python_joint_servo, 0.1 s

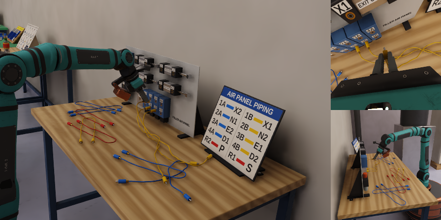R joints -33 2 96 -20 56 -141, 690 337 161, 52 1 -85, 2 -100 0, 12. Base. Camera 193 -1059 617, 38 87 -32, 92 -38 5
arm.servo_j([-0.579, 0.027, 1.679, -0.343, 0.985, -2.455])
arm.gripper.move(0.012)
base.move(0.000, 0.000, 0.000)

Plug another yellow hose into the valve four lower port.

arm.servo_j([-0.560, 0.053, 1.706, -0.262, 0.850, -2.654])
arm.gripper.move(0.000)
